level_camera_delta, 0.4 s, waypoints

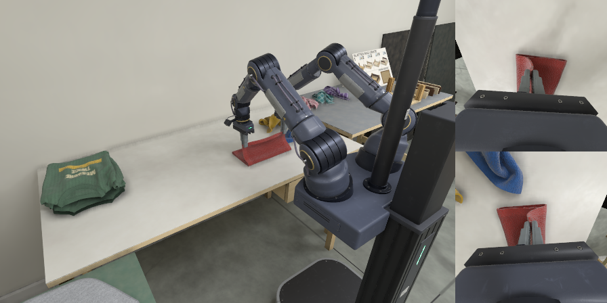R 275 669 1354, -2 100 -7, 54 -5 -84, 4. L 65 668 1220, 8 100 -2, -54 6 84, 5. Base. Camera 1589, -1 50 87, 100 3 0

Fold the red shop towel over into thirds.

R480530530499500500496 L480530530499500500501 B500500500
